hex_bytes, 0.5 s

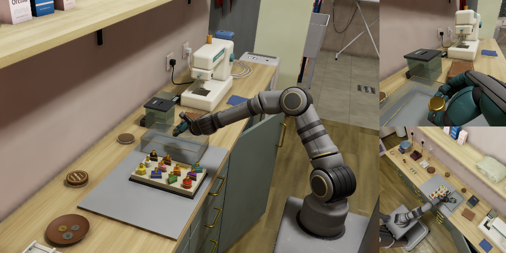R -8 751 1314, -70 68 21, 29 0 96, 21, tips 13 21 104, 21 54 105, 6 55 105. Base. Camera 845, 3 48 88, 100 -6 0

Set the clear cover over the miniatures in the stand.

8DA7EF737800800800ED78008008007F67EE7F8800800800800800800
